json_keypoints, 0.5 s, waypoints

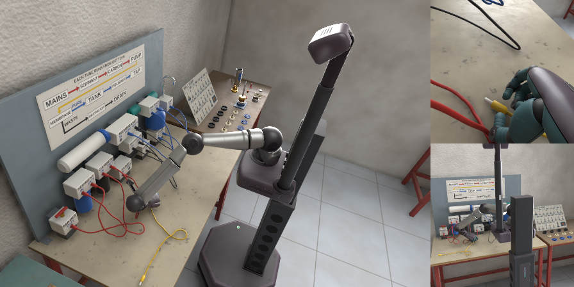R 538 267 21, 41 -24 -88, -51 -86 0, 12, tips 18 28 106, 18 66 107, 6 43 74, -10 40 65, -21 39 59. Base. Camera 44 1063 1161, 19 -76 -62, -93 -35 14
{"arm": {"points": [489.3, 296.6, 126.2, 546.2, 280.9, 20.5, 529.9, 253.5, 20.6], "thumb": [17.5, 27.8, 105.8], "index": [17.7, 65.9, 106.9], "middle": [6.4, 43.4, 73.6], "ring": [-9.9, 40.3, 65.3], "little": [-20.9, 39.2, 59.2]}, "base": [0.0, 0.0, 0.000]}

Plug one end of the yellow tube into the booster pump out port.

{"arm": {"points": [492.1, 294.8, 100.1, 548.1, 277.9, -6.0, 530.0, 249.8, -5.8], "thumb": [17.1, 26.5, 106.4], "index": [17.3, 66.9, 108.0], "middle": [6.4, 43.3, 74.8], "ring": [-9.9, 40.3, 66.7], "little": [-21.2, 39.2, 59.4]}}
